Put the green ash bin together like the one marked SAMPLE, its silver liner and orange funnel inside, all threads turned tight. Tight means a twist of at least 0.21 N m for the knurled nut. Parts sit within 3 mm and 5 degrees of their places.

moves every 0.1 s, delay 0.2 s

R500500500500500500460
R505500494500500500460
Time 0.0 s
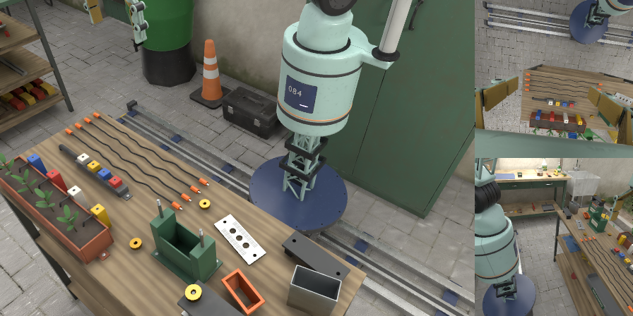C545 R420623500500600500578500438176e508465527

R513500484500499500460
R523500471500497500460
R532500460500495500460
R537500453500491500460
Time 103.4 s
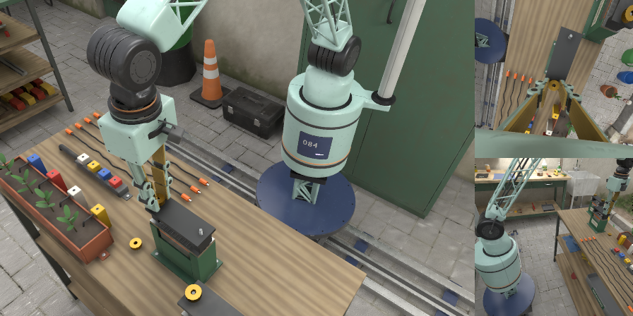C545 R458661383500600500446500416028e527531467

R501500499499540500500
R501500499500540500500
R501500499500539500500
R501500499499540500500
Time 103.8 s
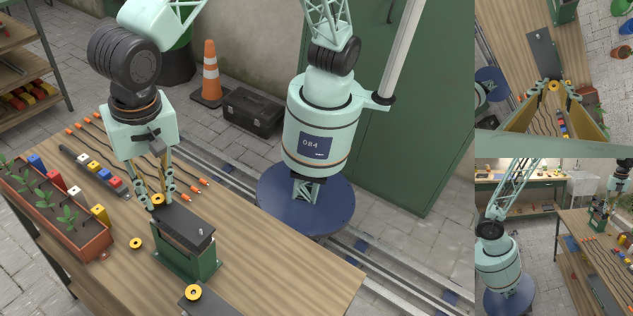C545 R458661383500600500404500471028e527531467

R501500499499540500500
R501500499500540500500
R500500499500532500500
R500500499500516500500
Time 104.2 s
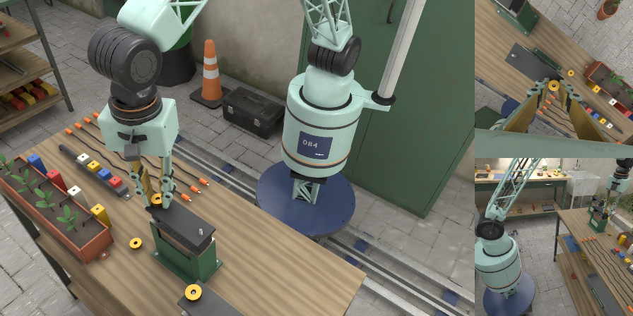C545 R458662383500600500405500532028e527531467

hold
hold
R501500499499499500510
R500500499499499500509
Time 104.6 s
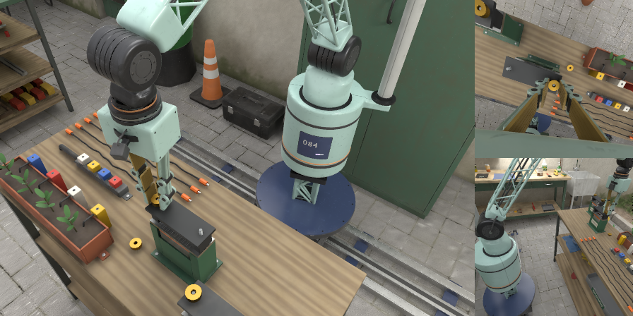C545 R458662383500600500411500545028e527531467

hold
hold
R501500501500498500500
R500500500500484500500
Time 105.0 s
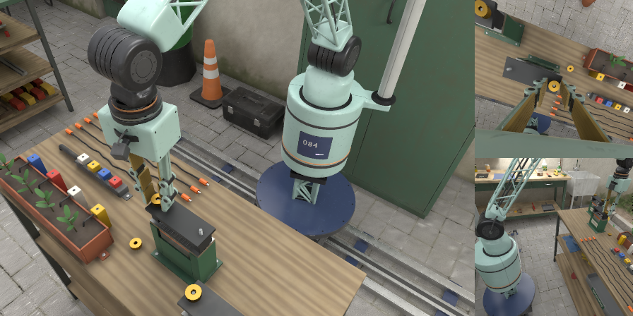C545 R458662382500600500410500544037e527530467

R500500500500469500500
R500500500500461500500
R500500500500460500500
R500500500500460500500
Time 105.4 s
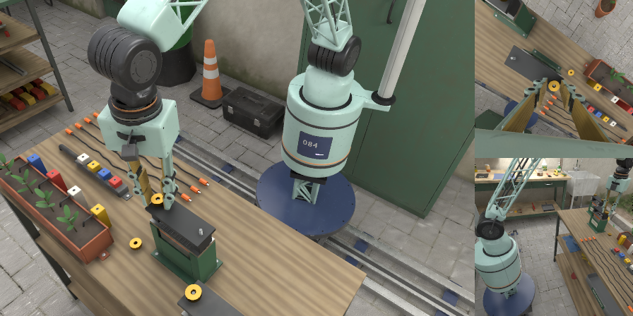C545 R458662382500600500400500506037e527530467

R500500500500460500500
R500500500500460500500
R500500500500460500500
R500500500500460500500
